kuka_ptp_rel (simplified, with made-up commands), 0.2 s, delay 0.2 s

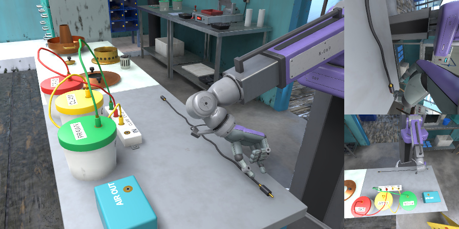R joints 11 73 104 34 -113 160, 518 38 47, 14 70 -70, -99 11 -9, 11, tips 15 26 122, 15 69 123, 6 36 87, -9 31 78, -19 32 70. Torso joints 697. Base. Camera 1045 359 521, -54 -70 -47, -80 61 0

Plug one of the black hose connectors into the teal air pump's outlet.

PTP_REL {A1 -0.04, A2 -0.40, A3 0.5, A4 1.04, A5 0.31, A6 0.63}
GRIP(11.0)
